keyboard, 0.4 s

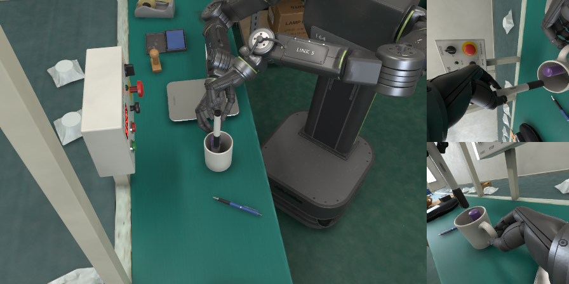R -1 964 756, 37 57 -73, -89 0 -45, 8, tips 13 27 104, 19 47 106, 3 49 105, -11 42 103, -23 43 92. L 5 798 667, -10 69 -72, 99 0 -13, 5, tips 14 -27 104, 13 -52 105, 6 -38 53, -8 -36 48, -18 -35 43. Camera 1025, -1 81 59, 100 1 0

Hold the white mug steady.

R> x8 L> f54 s1 i1 x5
